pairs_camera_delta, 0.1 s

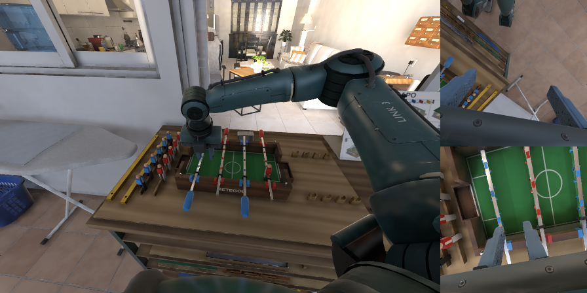R -49 29 525, 3 60 80, 99 6 -9, 30. L -303 42 92, 0 79 61, -93 23 -30, 110. Base. Head -22 38. Camera 483, 0 -79 -61

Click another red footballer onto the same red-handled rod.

R: position x=-51 y=+4 z=+6 rotation rx=-0.2 ry=-0.3 rz=+0.3 | L: position x=+0 y=+0 z=+0 | base forward=+0 left=+0 turn_left=+0.0 | head pan=+0.1 tilt=+0.0
